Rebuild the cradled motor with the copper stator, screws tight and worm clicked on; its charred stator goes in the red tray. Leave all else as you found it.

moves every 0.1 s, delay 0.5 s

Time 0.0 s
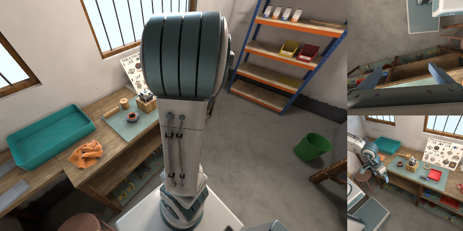C546 R523619378500600501422500437110e506521301

hold
B500500498
B500500494
B500500487
B500500480
B500500474
R501500500 B500500468
B500500462
B500500457
B500500452
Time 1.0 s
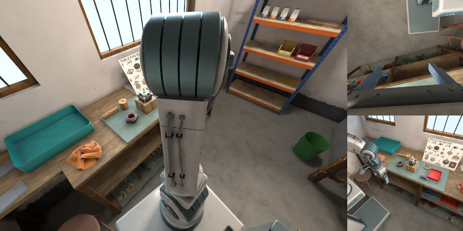C546 R523618378500600501422500437110e506521301

B500500447
B500500442
B500500438
B500500434
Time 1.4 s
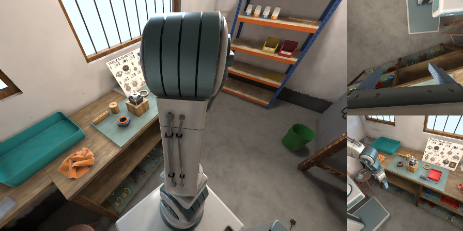C546 R524619378500600501422500437110e506521301

B500500430
R501500500 B500500426
B500500423
B500500420
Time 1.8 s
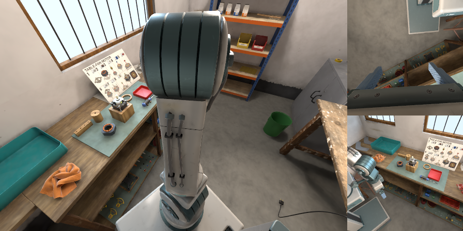C546 R524619378500600501422500437110e506521301

B500500418
B500500416
B500500414
B500500413
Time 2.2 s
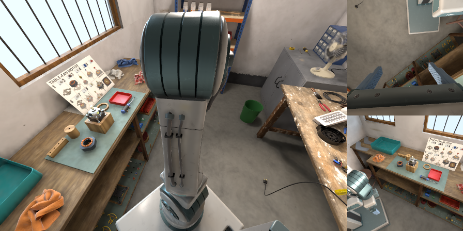C546 R524619378500600501422500437110e507521301

B500500413
B500500414
B500500415
B500500416
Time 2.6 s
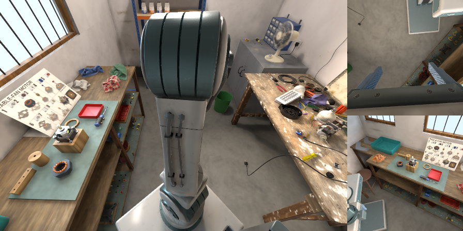C546 R524619378500600501422500437110e507521302

B500500417
B500500418
B500500421
B500500424
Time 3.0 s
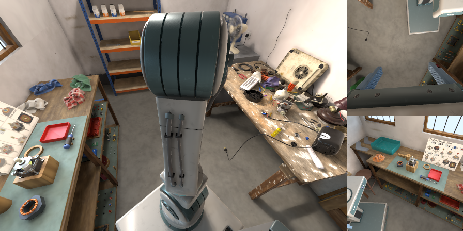C546 R524619378500600501422500437110e507521302

B500500428
B500500432
B500500436
B500500440
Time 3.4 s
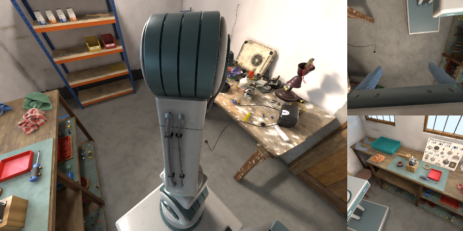C546 R524619378500600501422500437110e507521301

B500500445
B500500451
R499500500 B500500456
B500500461
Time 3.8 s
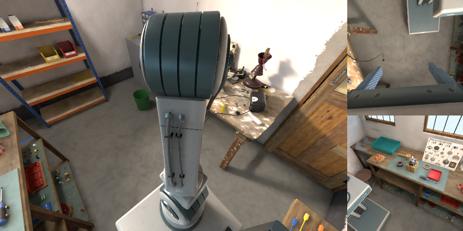C546 R524619378500600501422500437110e507521301

B500500467
B500500473
B500500479
B500500485
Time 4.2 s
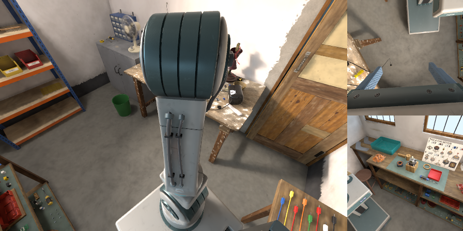C546 R524619378500600501422500437110e506521301

R499500500 B500500491
hold
B502500504
B504500511
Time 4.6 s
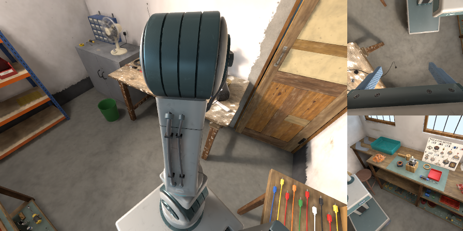C546 R524619378500600501422500437110e506521301

B506500518
B508500524
B511500530
B514500535
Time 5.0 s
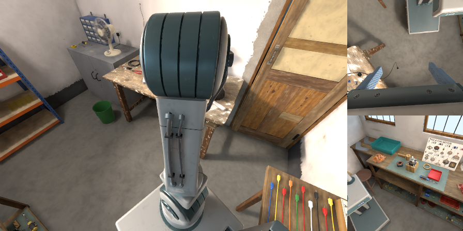C546 R523619378500600501422500437110e506521301

B516501540
R499500500 B517501546
B519501550
B521501554
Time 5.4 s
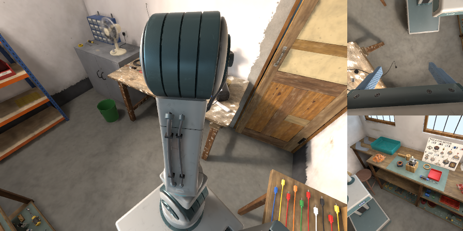C546 R523619378500600501422500437110e505521302

B523501559
B525502565
B527502569
R499500500 B528502571
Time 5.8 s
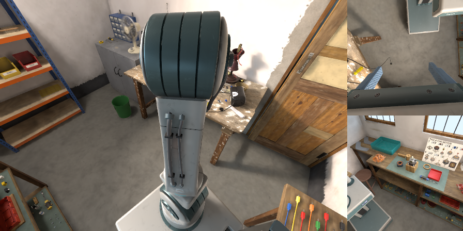C546 R523619378500600501422500437110e505521302

B529502573
B530502577
B531503580
B531503582
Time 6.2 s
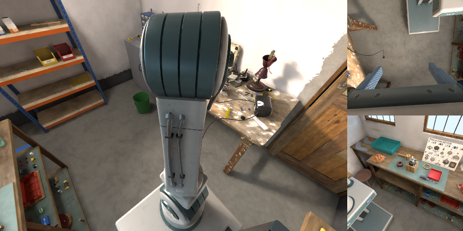C546 R523619378500600501422500437110e504521302

B532503582
B533503582
B533503584
B533503584
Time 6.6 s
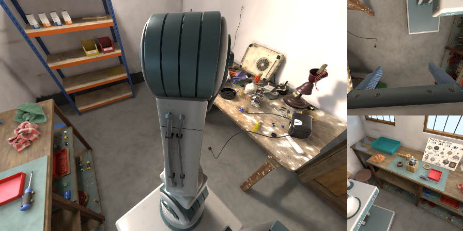C546 R523619378500600501422500437110e504521302

B533503583
B532503583
B532503582
B532503580
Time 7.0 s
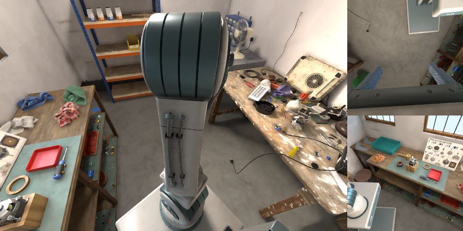C546 R523619378500600501422500437110e504521302

B531503578
B529503576
B528503572
B527503568
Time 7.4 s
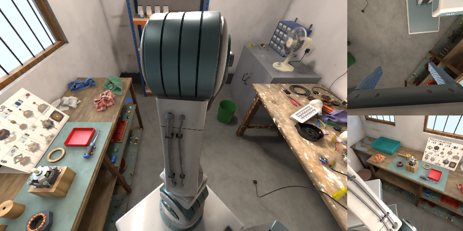C546 R523619378500600501422500437110e504521302

B526502565
B524502561
B523502558
B521502554
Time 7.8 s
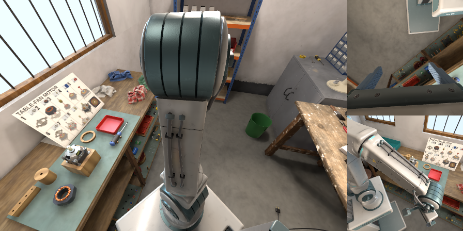C546 R523619378500600501422500437110e504521302

B519502548
B516502543
B514502538
B513502533
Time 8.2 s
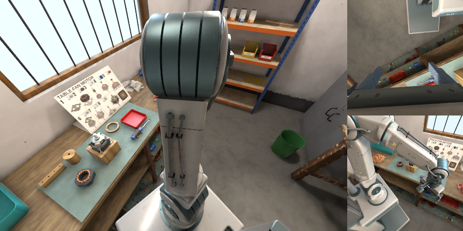C546 R523619378500600501422500437110e506521301

R501500500 B511501527
B508501520
B505501515
B503501511
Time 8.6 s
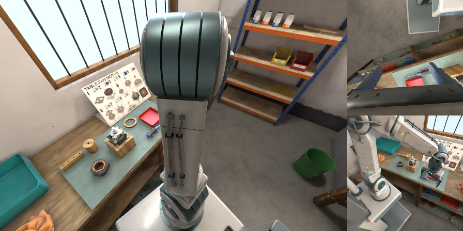C546 R523619378500600501422500437110e505521301

hold
hold
hold
R496502502500505500460 B500500500
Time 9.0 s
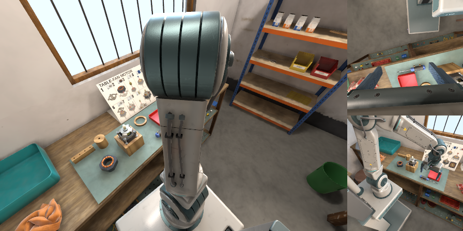C546 R523619378500600501422500437110e506521301

R490505504500511500460
R482509508500520500460
R475512511500528500489
R470514513500533500500
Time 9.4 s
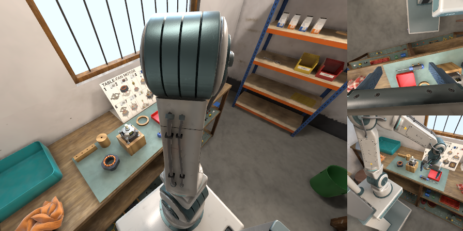C546 R523619378500600501422500437110e506521301

R468515513500535500500
R468516513500536500500
R469516513500536500500
R469517513500535500500e464514515
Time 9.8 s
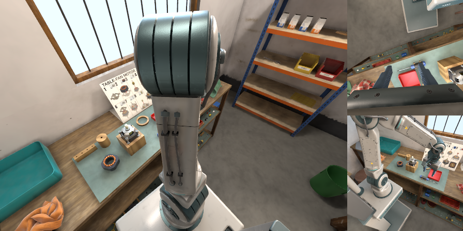C546 R518621381500600501410500456060e500522305

R470519513501534500500
R474524512501530500500
R479529511500524500500
R484535510500519500500
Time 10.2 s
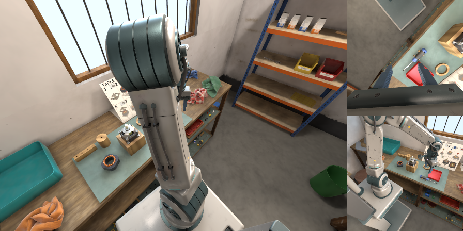C546 R504628386500600500400500508060e487526313

R488542509501514501500
R493549507501508501500
R498552506500503500500e485526530
R500548505500501500500e489526529
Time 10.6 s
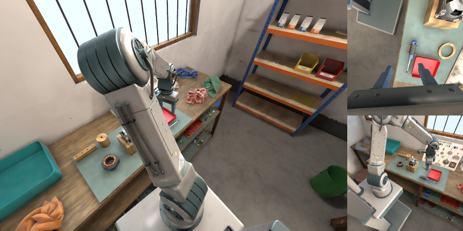C546 R492638392501600500415500553060e473534320

R499541504
R500528502
R501517501
R501507500
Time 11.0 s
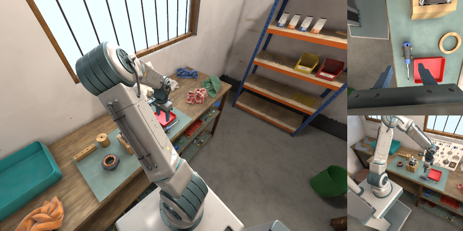C546 R487657396500600500426500568060e464545333

R500502500
hold
hold
R500503500
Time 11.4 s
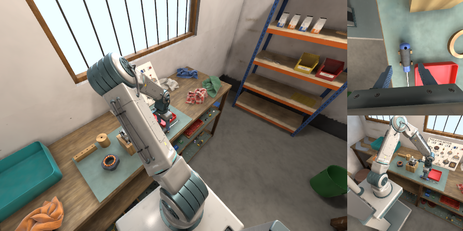C546 R487673397500600500427500568060e463552340

R499507500
R499513500
R499518500
R499522500
R499523500
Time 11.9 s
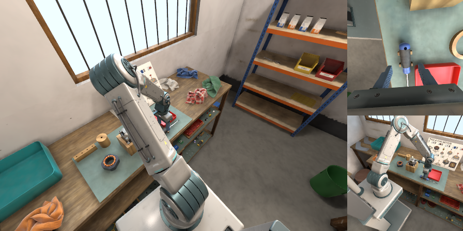C546 R487675397500600500427500568060e463552341

R500521500
R500518499
R500512500
R500507500
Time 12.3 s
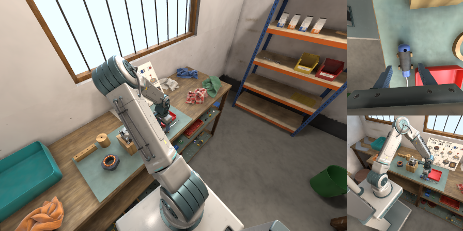C546 R487681397500600500427500568060e462557345

R500503500
hold
hold
R500500500500500500460
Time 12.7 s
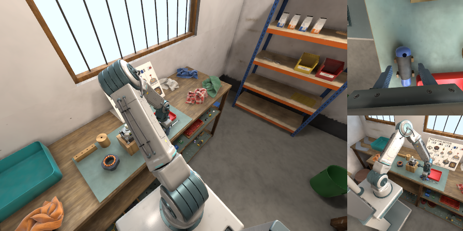C546 R486690397500600500427500568060e463561350

R500500500500500500460
R500500500500500500460
R500500500500500500490
R500500500500500500490
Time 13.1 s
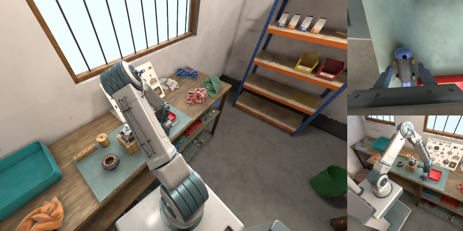C546 R486691397500600500427500568060e463561350

R500500500500500500490
hold
hold
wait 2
R500495500
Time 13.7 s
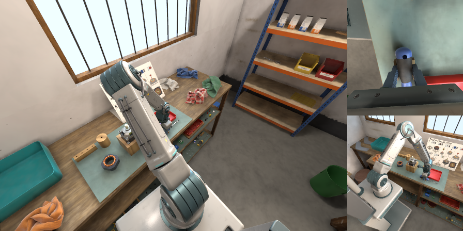C546 R486691397500600500427500568033e463561350

R499489500
R499478500500500501500e498488488
R498471500
R492466500497500503500
R483462500493500506500
R472460500489500510500
R463460499486500513500
R458459499484500515500
